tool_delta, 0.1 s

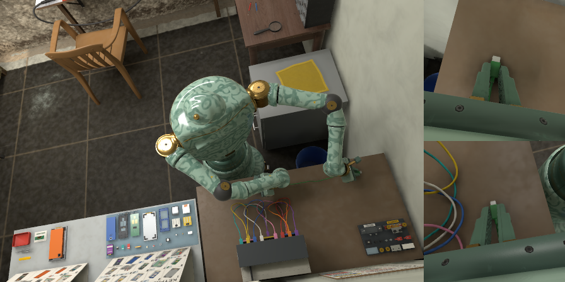R -69 1561 353, -64 76 -9, -14 0 99, 11. L 436 1561 423, 65 76 7, 12 0 -99, 14. Base. Camera 1577, -17 91 38, 98 18 0

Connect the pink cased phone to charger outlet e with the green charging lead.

R517501481502500497489 L512502479498500502486 B500500500
